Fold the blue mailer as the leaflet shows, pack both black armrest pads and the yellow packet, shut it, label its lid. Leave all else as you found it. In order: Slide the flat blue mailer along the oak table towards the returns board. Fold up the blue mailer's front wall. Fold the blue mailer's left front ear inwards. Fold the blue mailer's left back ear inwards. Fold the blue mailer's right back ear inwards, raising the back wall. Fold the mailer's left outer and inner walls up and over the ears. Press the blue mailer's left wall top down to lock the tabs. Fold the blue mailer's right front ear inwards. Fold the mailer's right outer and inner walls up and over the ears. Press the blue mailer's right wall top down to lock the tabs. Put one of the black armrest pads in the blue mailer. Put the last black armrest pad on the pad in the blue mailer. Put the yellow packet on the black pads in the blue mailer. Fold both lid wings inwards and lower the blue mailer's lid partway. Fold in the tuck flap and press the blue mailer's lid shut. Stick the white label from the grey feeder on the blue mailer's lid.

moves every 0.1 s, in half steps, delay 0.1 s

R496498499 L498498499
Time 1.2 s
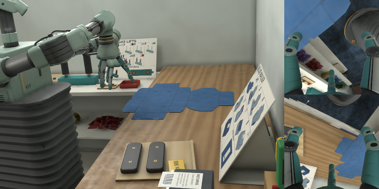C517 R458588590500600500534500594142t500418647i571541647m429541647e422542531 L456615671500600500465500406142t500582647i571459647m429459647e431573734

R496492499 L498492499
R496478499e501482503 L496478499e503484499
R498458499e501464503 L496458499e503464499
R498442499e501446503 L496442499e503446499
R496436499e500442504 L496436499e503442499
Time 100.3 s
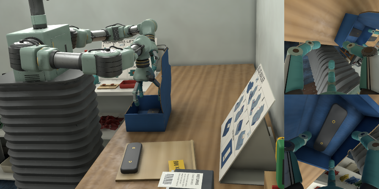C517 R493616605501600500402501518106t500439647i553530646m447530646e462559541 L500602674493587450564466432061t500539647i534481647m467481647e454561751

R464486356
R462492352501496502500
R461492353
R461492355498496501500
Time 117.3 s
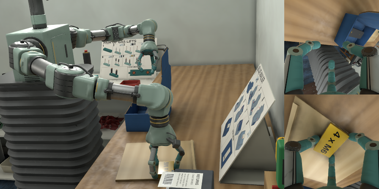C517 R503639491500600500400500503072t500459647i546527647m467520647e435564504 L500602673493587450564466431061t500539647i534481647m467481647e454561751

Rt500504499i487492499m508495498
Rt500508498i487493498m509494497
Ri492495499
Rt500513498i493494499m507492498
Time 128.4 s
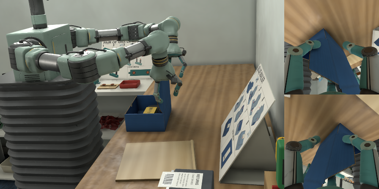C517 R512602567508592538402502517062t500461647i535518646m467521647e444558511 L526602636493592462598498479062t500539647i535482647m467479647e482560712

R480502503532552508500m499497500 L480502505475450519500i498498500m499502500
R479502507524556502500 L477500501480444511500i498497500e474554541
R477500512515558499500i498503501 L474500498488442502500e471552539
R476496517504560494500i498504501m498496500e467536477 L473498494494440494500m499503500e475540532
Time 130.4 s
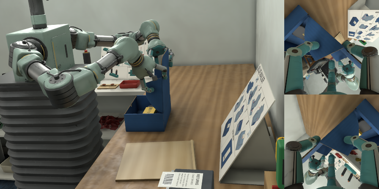C517 R504590579540569560409537519064t500461647i534522647m466519647e428569499 L514590629515569429591463483063t500539647i534478646m466481647e472572729

R455512511494470481500i496496499 L453512505499530479500i496504500
R453516512494472481500i496496499 L451516506499528479500
R453520512494472481500 L454520507498526482500t500499499i496504500
R456524508495474480500i496496499 L456524508496526482500t500498499
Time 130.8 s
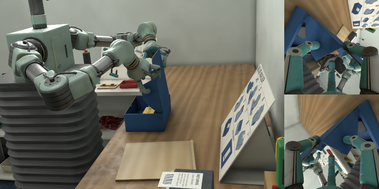C517 R497591581537567564412547503063t500460647i534521647m466519647e425571498 L507591630511567427582453469063t500540647i533479647m466481647e469573732

R458528508498476482500t500502499 L457528510494524483500
R458530506500476481500 L459530510494524481500i497503499
R460532505499476479500 L459532510493524479500
R461534503500474477500i498498500 L463534510490526478500i498502499
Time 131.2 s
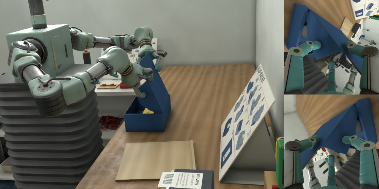C517 R490596582535564568418557489062t500460646i532519646m466519647e419574495 L500596631507564424571443459062t500540646i532481647m466481647e465577737

R465536501502472476500i499499500 L466538512490528478500t500498500i499501500
R466538501502470474500t500502500 L468540511488530479500t500497500
R468540500502472474500 L470540512488528477500
R473544503500480468500i500500501 L473542509488522470500i500501500
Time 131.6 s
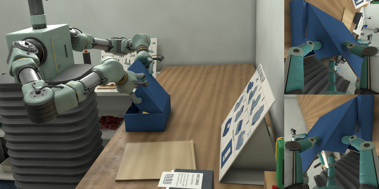C517 R483603582532559574432569475060t500461646i532518646m466519647e411580493 L493603633502559419554431451061t500539646i532482646m466481647e457582742

R476542504497488465500i501500501 L477542506491514467500
R482530504497494473500 L484530503494506475500i501500500
R491514503i501500500 Lt500499500
Ri501500500 Li502500501
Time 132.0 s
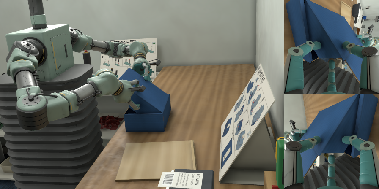C517 R480609582536554576447579469061t500462646i533519647m466519647e405583492 L490609634505554416537421451060t500538646i532481646m466481647e452585745

Ri501500500 L499500498
R501500502500500500500t500500501
hold
Lt500500501
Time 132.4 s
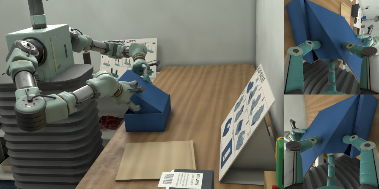C517 R480610582536554576447579469062t500462647i533520646m466519647e405583492 L490610634505554416537421452061t500538646i534480647m466481647e452585745

R498496501499498504500t500496500i504501500m497502500
R497488492491486524500t500488499i511505500m492505500
R497476484483470550500i512506500 Lt500500499
R497464478479460568500t500494500i508504500 Lt500500499
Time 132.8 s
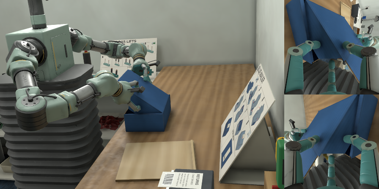C517 R479609582530558576443574465075t500454647i540522647m461522647e410580493 L490609634505554416537421452062t500539647i534481647m466481647e452585745

R495460479478456577500i501501500
R499462484483458580500t500501500i498500500
R503466490487462585500
R509468497487470587500
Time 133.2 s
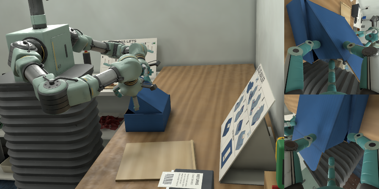C517 R478604578482569570429540442082t500451647i543525647m458524647e431570502 L490610634505554416537421452063t500540647i534481647m466481647e452585745

R514470504483476586500 Li499500500
R518474511478484579500
R520480521476492567500
R520492533479502543500
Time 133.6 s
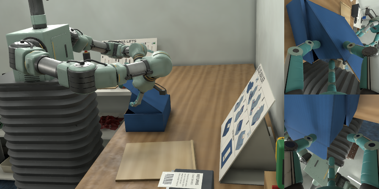C517 R480600578441556559428497431082t500451647i543525647m458524647e450561520 L490610634505554416537421452063t500540647i534481647m466481647e452585745

R516506541487508517500
R501522529503510501500 Li499500499
R489528510520508495500 Lt500498500i499500500
R486522496520504497500
